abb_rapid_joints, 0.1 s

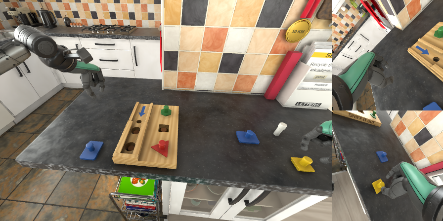R joints 111 123 -99 122 102 -63 -29, 330 -454 72, 1 0 -100, 90 43 1, 17, tips 15 24 124, 15 70 126, 6 43 74, -10 41 66, -21 39 60. L joints 83 51 -62 95 69 -73 20, 599 204 136, 1 1 -100, -94 34 -1, 17, tips 15 -24 124, 15 -69 125, 7 -43 74, -10 -41 66, -21 -39 59. Torso joints 251. Base. Camera 140 -8 414, 77 -7 -64, -9 -100 1
T_ROB_R: MoveAbsJ [111.1,123.0,-99.2,122.4,102.0,-63.1,-28.9], vmax, fine, tool0;
T_ROB_R: g_MoveTo 17.5;
T_ROB_R: Set_thumb [15.4,23.9,124.4];
T_ROB_R: Set_index [15.4,69.7,125.5];
T_ROB_R: Set_middle [6.1,43.1,74.2];
T_ROB_R: Set_ring [-9.5,40.6,65.8];
T_ROB_R: Set_little [-20.9,39.0,59.5];
T_ROB_L: MoveAbsJ [83.0,51.1,-62.0,94.5,69.2,-72.7,20.3], vmax, fine, tool0;
T_ROB_L: g_MoveTo 17.0;
T_ROB_L: Set_thumb [15.0,-24.2,124.2];
T_ROB_L: Set_index [15.5,-69.4,125.5];
T_ROB_L: Set_middle [6.6,-43.2,74.4];
T_ROB_L: Set_ring [-9.6,-40.8,65.7];
T_ROB_L: Set_little [-20.9,-39.1,59.4];
Set_torso [250.8];
Set_base [0.0,0.0,0.0];

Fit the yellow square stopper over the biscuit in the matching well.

T_ROB_R: MoveAbsJ [110.1,123.2,-101.3,122.3,100.9,-60.6,-29.9], vmax, fine, tool0;
T_ROB_R: g_MoveTo 16.7;
T_ROB_R: Set_thumb [15.3,25.0,124.3];
T_ROB_R: Set_index [15.1,69.4,125.4];
T_ROB_R: Set_middle [5.7,43.3,74.0];
T_ROB_R: Set_ring [-9.6,40.6,65.8];
T_ROB_R: Set_little [-21.1,39.2,59.2];
T_ROB_L: g_MoveTo 17.3;
T_ROB_L: Set_thumb [14.8,-23.9,124.0];
T_ROB_L: Set_index [15.6,-69.4,125.2];
T_ROB_L: Set_middle [6.6,-43.0,73.8];
T_ROB_L: Set_little [-20.6,-39.2,59.4];
Set_base [0.1,0.0,0.0];
